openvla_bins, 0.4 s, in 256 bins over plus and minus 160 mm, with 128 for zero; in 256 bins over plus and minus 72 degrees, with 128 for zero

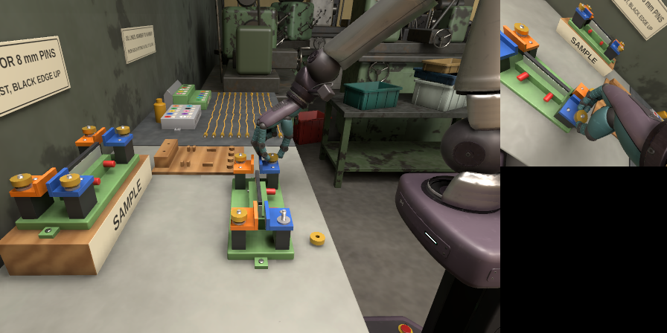R 57 -31 770, -1 90 44, -99 6 -14, 21, tips 13 28 124, 24 63 125, 7 66 125, -10 42 57, -22 41 51. Base. Camera 408, 1 -90 -44

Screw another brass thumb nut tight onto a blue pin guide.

128 129 128 128 159 143 17 129 129 128 128 128 128 128 128 128 127 129 127 128 128 128 128 128 128
